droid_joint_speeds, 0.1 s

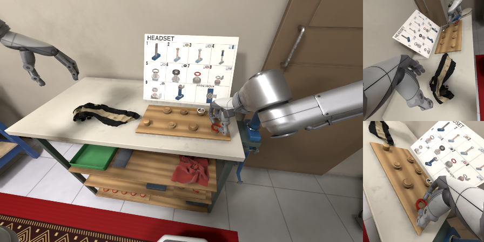R joints 109 67 -109 143 50 -51 88, 514 -90 33, 0 0 -100, 88 47 0, 17, tips 16 27 122, 18 72 124, 7 48 68, -11 46 61. L joints 51 96 -23 98 121 -80 -26, 554 482 177, 0 0 -100, -64 77 0, 81, tips 11 -2 134, 25 -100 136, 7 -100 135, -11 -100 131. Torso joints 482. Base. Head 5 42. Camera 137 9 391, 74 6 -67, 9 -100 0

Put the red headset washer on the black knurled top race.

[0.44, 0.07, 0.10, 0.01, 0.67, -0.26, 0.02, 0.98, 0.000, 0.000, 0.000, 0.000, 0.000, 0.000, 0.000, 0.000, 0.000, 0.000, 0.000, 0.000, 0.00, 0.00, 0.00, 0.00, 0.00, 0.00, 0.00, 0.22, 0.000, 0.000, 0.000, 0.000, 0.000, 0.000, 0.000, 0.000, 0.000, 0.000, 0.000, 0.000, 0.001, 0.000, 0.000, 0.00, 0.00, 0.00]
